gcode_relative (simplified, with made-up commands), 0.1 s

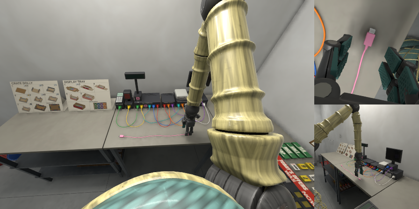R 448 -462 68, -2 -5 -100, -93 37 0, 60. Base. Head -27 42. Camera 125 -39 763, 66 -34 -67, -46 -89 0

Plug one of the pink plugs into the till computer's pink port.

G91 G1 X-0.4 Y-0.1 Z-0.1 A0.1 B-0.3 C-0.1 S60.1
